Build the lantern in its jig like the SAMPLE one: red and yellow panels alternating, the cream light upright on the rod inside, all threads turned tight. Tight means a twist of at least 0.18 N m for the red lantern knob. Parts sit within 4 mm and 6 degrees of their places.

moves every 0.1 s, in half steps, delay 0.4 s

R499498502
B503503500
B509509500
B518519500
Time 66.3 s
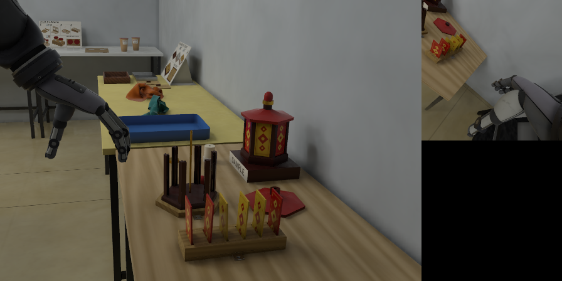C518 R459550390500600500599500514081t513490603i518589604m503590605r489590602e398494446

B528528500
B536536500
B541542500
B544545500
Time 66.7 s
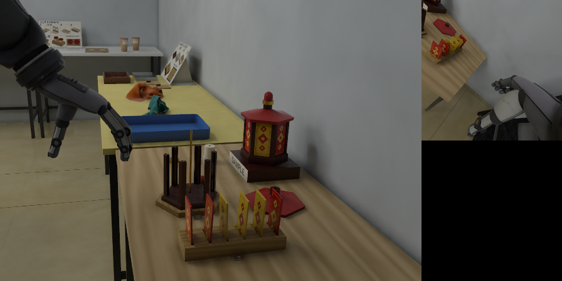C518 R459550390500600500599500514081t513490603i518589604m503590605r489590602e399494447

B545546500
B544545500
B542543500
B537538500
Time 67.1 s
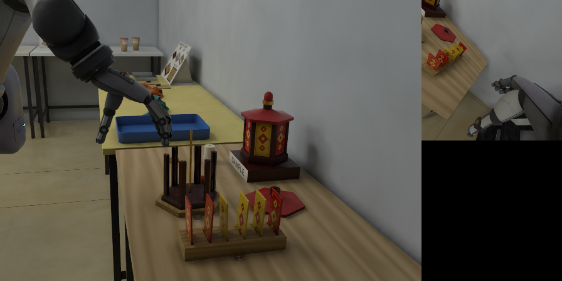C518 R474550410500600500599500514081t513490603i518589604m503590605r489590602e411494464

B530531500
B521522500
B512512500
hold
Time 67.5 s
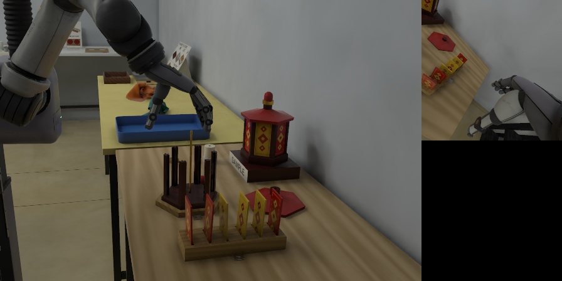C518 R489550431500600500599500514081t513490603i518589604m503590605r489590602e427494484

hold
hold
hold
hold
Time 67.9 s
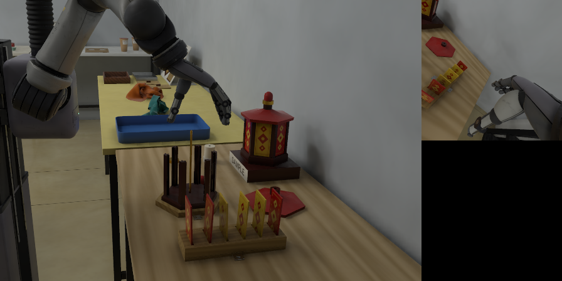C518 R496550441500600500599500514081t513490603i518589604m503590605r489590602e435494496

hold
hold
hold
R499498504
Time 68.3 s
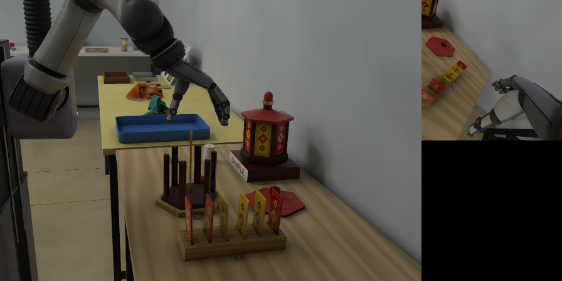C518 R496550439500600500599500514081t513490603i518589604m503590605r489590602e435494495

R503500510499498502500
R510504519500496504500
R520510533503492508500e506504502
R528518549505490510500e506504502
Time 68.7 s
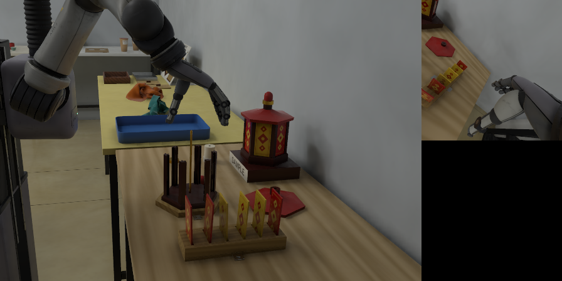C518 R496550439500600500599500514081t513490603i518589604m503590605r489590602e435494496

R538522570507486515500e507504503
R544528587506482517500e511506506
R549530606507478522500e514508508
R553534625506474524500e515510510
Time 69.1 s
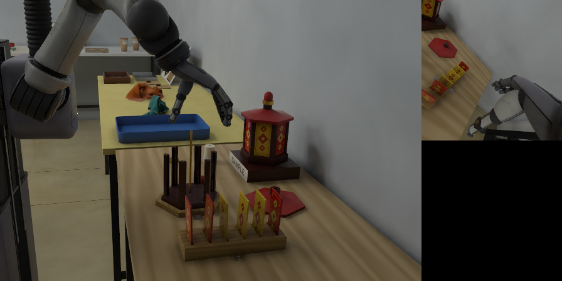C518 R497551442497600501599503516081t513490603i518589604m503590605r489590602e435495496

R553536642505472526500e517512513
R550536660505470526500e518514513
R547534676503468525500e518516515
R541530691502466524500e519516518
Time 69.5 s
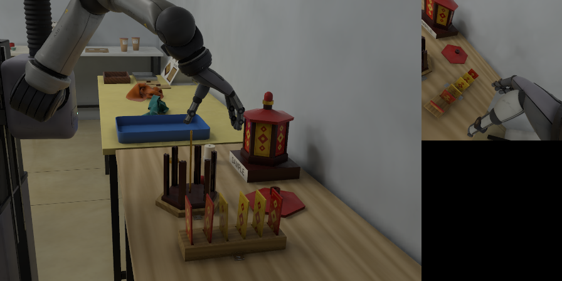C518 R504556456487599504596512526081t513490603i518589604m503590605r489590602e437496497

R532524703500466522500e518516520
R522516714499466519500e517516522
R508510721499468515500e517516523
R496502725498470512500e516518525
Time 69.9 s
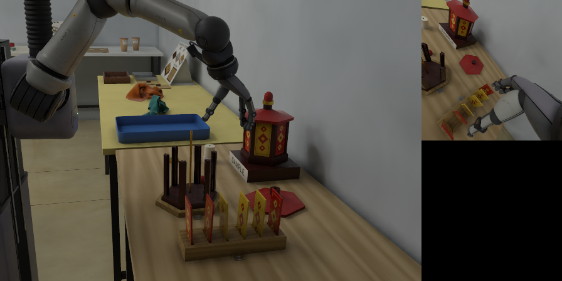C518 R512562480472596502588524541081t513490603i518589604m503590605r489590602e439498499

R483500725497472507500e517520528
R473504719492474503500e521526534
R467512710489478500500e524532537
R463522700487482495500e529540543
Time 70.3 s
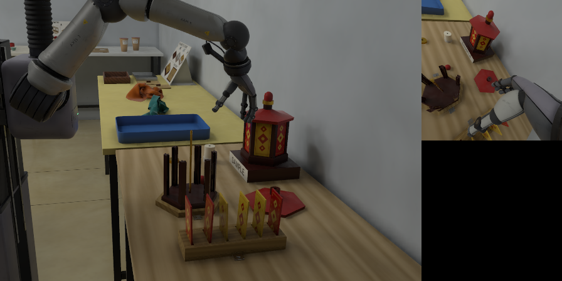C518 R515565512462593495576534556081t513490603i518589604m503590605r489590602e442500503

R462526691487486489500e530546546
R463526681491492484500e530550546
R466520673498496478500e527552547
R469508666507502477500e524554543
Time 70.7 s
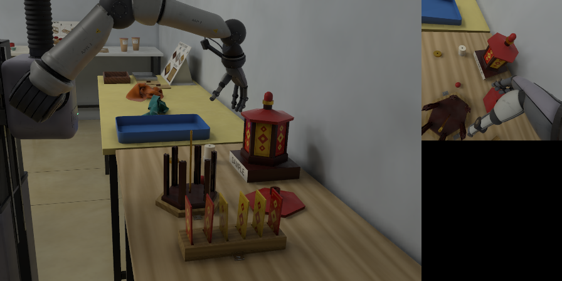C518 R512566542461591487567538563081t513490603i518589604m503590605r489590602e445504508

R473496656516508476500e520552542
R477484645524512477500e517548539
R483474630527516478500e515546534
R488468615532518482500e512542530
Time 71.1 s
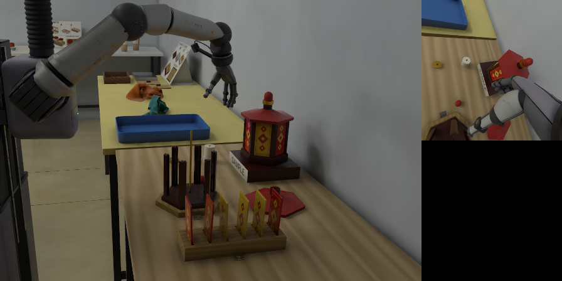C518 R507570570468592478566538565081t513490603i518589604m503590605r489590602e450512515

R492464600533522487500e509540527
R496462584533522491500e507536522
R499462570533522493500e506530519
R502466556529520496500e505526515
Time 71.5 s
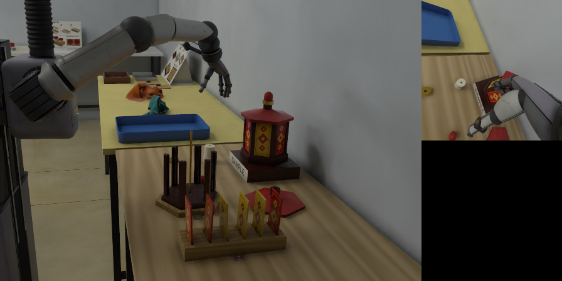C518 R503568596480597490574522564081t513490603i518589604m503590605r489590602e453520522

R503470544525518497500e504522512
R505476532520514499500e503516510
R502482522515510499500e503512508
hold
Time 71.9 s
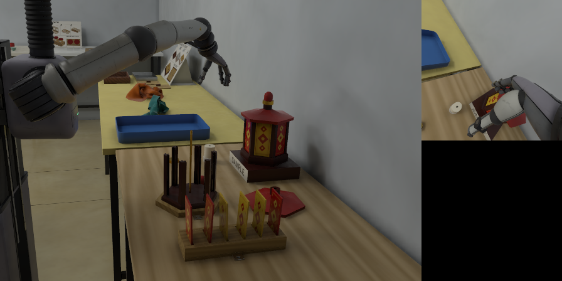C518 R503563610485598509582507557081t513490603i518589604m503590605r489590602e454525526

R500494506
hold
hold
hold
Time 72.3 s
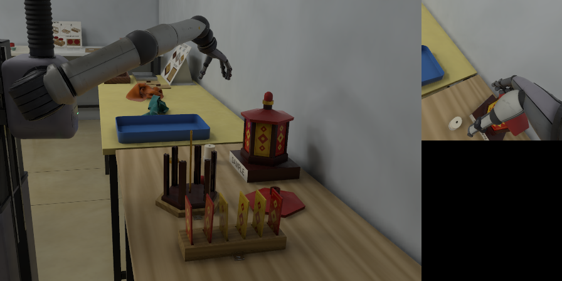C518 R504560615486597520586501552081t513490603i518589604m503590605r489590602e454528528

hold
hold
R496498499
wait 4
R497506501e500506500
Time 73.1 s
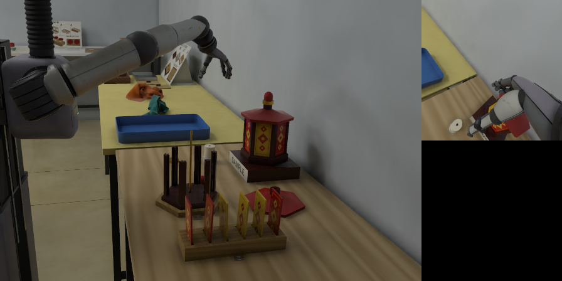C518 R504559616487597522586500551081t513490603i518589604m503590605r489590602e454529528

R497520501e500522500
R497538501e501538498
R498548499e501548498
R498544499e498546499
R498530499e498534499
hold
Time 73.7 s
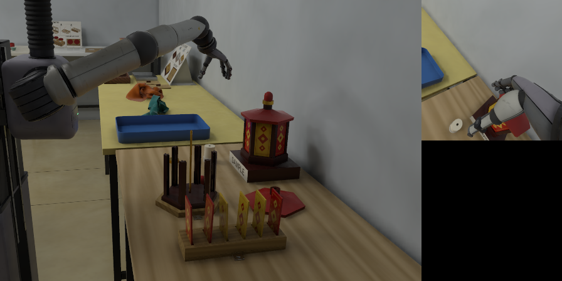C518 R504560616487597522586500551081t513490603i518589604m503590605r489590602e455530528

hold
R498500499
hold
hold
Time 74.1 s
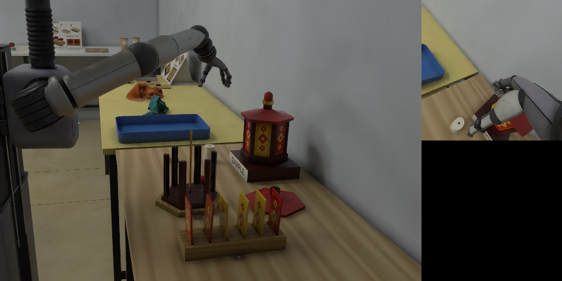C518 R504567616487597522586500551081t513490603i518589604m503590605r489590602e455536528

R498530499t500507501i500493501m500492500r500493500
R497566501t500512501i500488501m500488500r500488500
R497612501t500512501i500487501m500488500r500488500
R500642500t500503500i500499500m500501500r500494500
R498664499t500507500i500497500m500499500r500495500e526556488
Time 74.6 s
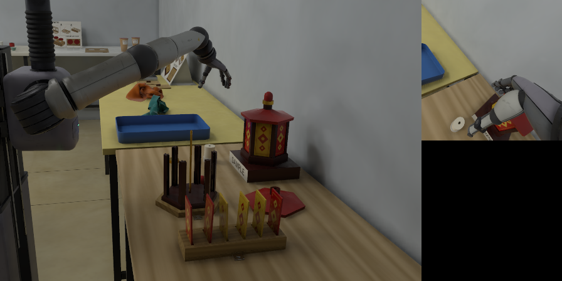C518 R503567616487597522586500551081t513490603i518589604m503589605r489590602e455537528

R498670499t500504500i500497500m500495500r500495500e522566498
R496660499i500497500m500495500r500496500e517568500
R498644499t500502500i500497500m500495500e510564508
R496618500501500498500t500502500i500499500m500500499e507556511
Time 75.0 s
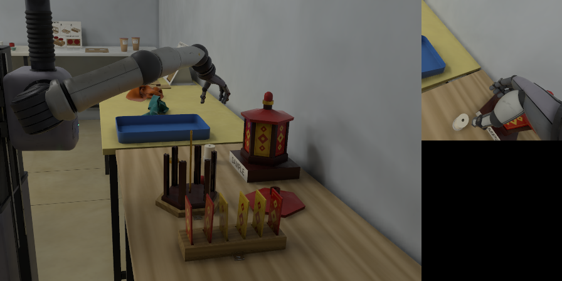C518 R504584616487597522586500551066t513501605i518578606m503580605r490578602e457541526

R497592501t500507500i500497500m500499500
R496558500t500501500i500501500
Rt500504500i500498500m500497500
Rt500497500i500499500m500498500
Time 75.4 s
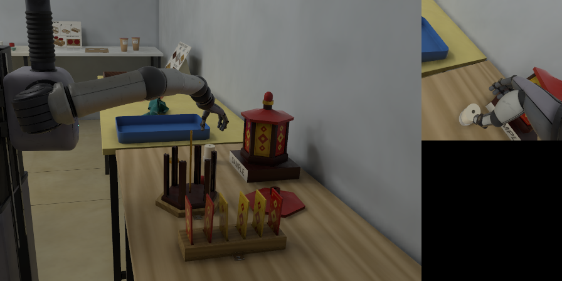C518 R504609616487597522586500551057t513505605i518574606m503575605r490573602e460551525

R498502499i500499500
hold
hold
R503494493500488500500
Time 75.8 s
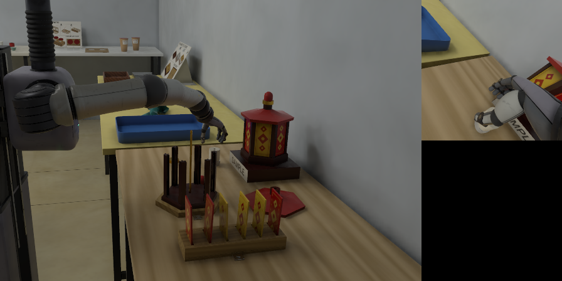C518 R503618616487597522586500551052t513509605i518573606m503573605r490573602e461556527

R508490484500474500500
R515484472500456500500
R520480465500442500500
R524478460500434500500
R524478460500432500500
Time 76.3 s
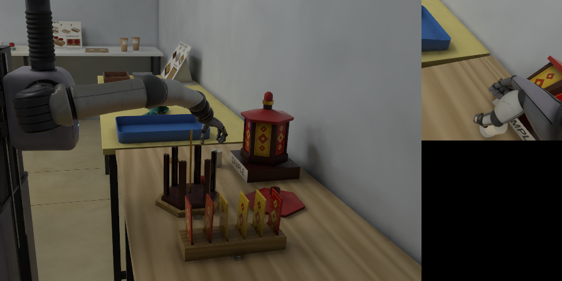C518 R503618616487597522586500552054t513506605i518572606m503573605r490573602e461557527

R523486462500434500500
R517498468500442500500
R509516476500456500500
R504528484500472500500
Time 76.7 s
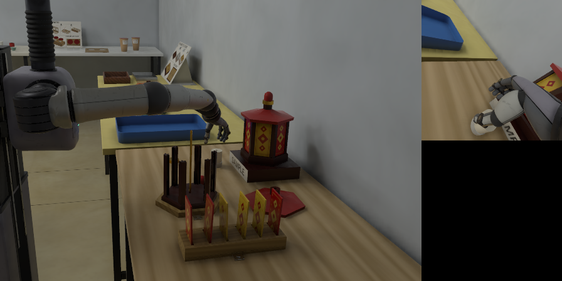C518 R506616611481597518569500572054t513506605i518572606m503573605r490573602e464561521

R501526492
hold
R498506499501498498500
R498502499
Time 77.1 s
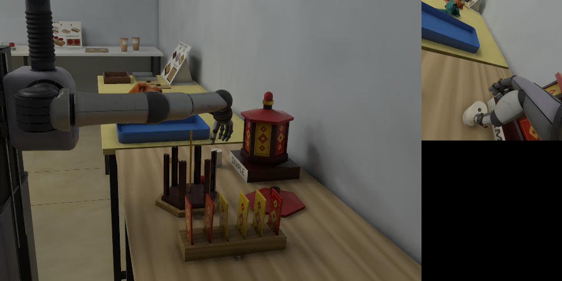C518 R509615606477597511544501590054t513506605i518572606m503573605r490573602e463567523

hold
hold
R498516499
R497530501t500503500i500497500m500496500r500496500
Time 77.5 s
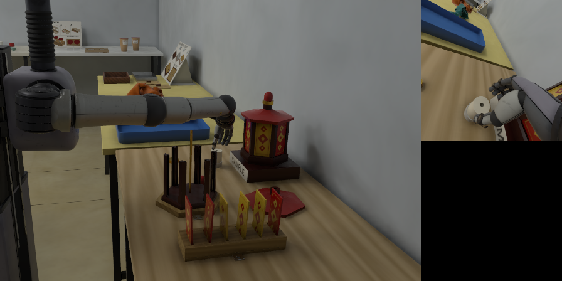C518 R510618605476597509538500593054t513506605i518572606m503573605r490573602e461569526

R497538501t500504500m500495500r500495500
R497534501t500504500i500496500m500495500r500495500
R497524501t500504500i500496500m500495500r500495500
R497514501t500504500i500496500m500495500r500495500
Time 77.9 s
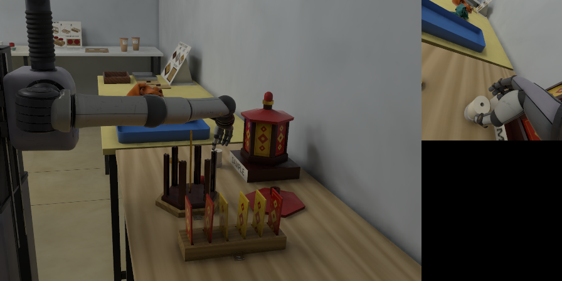C518 R510619605476597510538500593054t513506605i518572606m503573605r490573602e461570525

R497506501t500504500i500495500m500495500r500495500
R498502499t500504500i500495500m500495500r500495500
Rt500504500i500494500m500495500r500495500
R498500499t500504500i500494500m500495500r500495500
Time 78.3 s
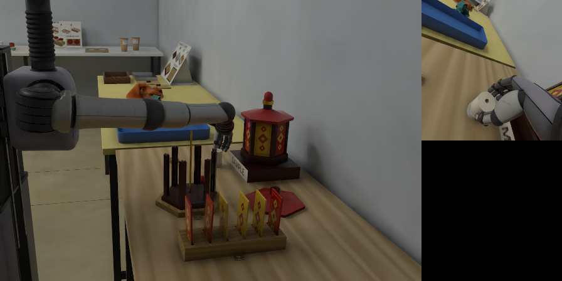C518 R509625605476597510538500593045t513510605i518568606m503567605r490568602e460573527

Rt500501500i500498500m500499500r500495500
Rt500506499i500497499r500496500
Rt500511498i500496498m500499499
Rt501513498i500494499m500498499
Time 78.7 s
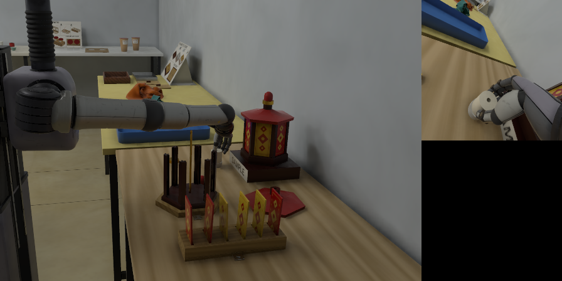C518 R509626605476597510538500593036t513514605i518563606m504562605r490562602e460573528

R500494500t501511498i500494499m500497499
R498470499i500493499m500495499r500499500
R498442495500502500500t501509499
R492422476500508500500e542458418
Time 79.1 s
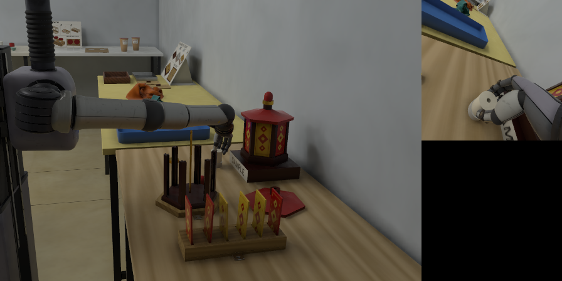C518 R509626605476597510538500593034t513515605i518562605m503561605r490557602e460573528

R487414455500514500500i499493499m500496499e549446388
R481410433500520500500i499494499m500497499e545434365
R473406408500526500500e532420348
R465404390500532500500t500509498e516410339
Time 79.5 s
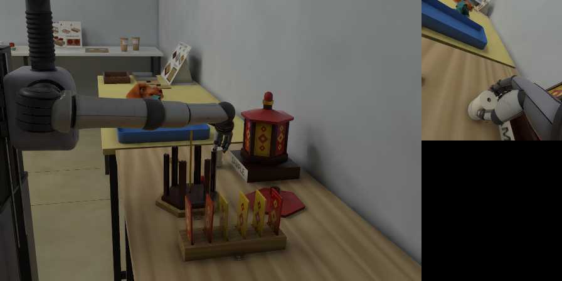C518 R510623605476597510538500593033t513516604i518562605m503561605r490556602e461571526

R461404378502538501500
R458402373501540503500
R459402371501540503500
R458402373499540502500e452420368
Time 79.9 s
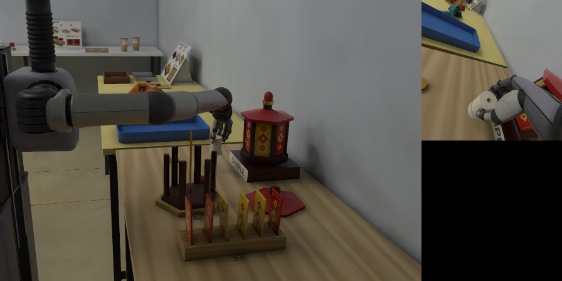C518 R508609596478597512546500589033t513515605i518561605m503561605r490555602e468562507

R458402373499540502500e443436374
R461402372499540502500
R461402372499540502500
R463402373497540501500
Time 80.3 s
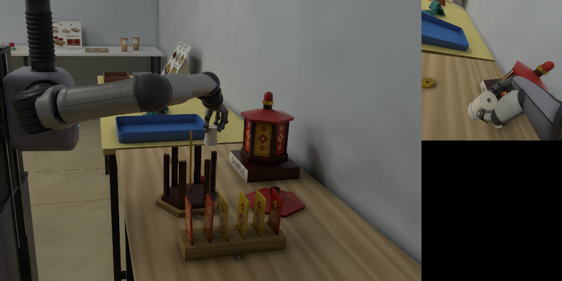C518 R503594577481597517564499577033t513515604i517561605m503561605r490555602e466547483

R462404374497540501500
R464412380497540501500e421486410
R467438389500536500500
R473468408500530500500
